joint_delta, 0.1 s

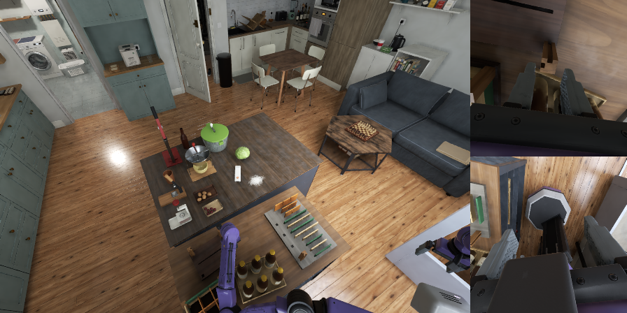R joints 156 53 56 108 -5 -126 112, 401 -240 413, 0 0 -100, -35 -94 0, 94. L joints 130 127 69 111 -54 -140 -88, 261 604 157, 1 0 -100, 80 -60 0, 36. Torso joints 836. Base. Camera -82 421 1315, 64 25 -73, 33 -94 -3

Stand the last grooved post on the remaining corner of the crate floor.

L395443625509640449584506 B500500500
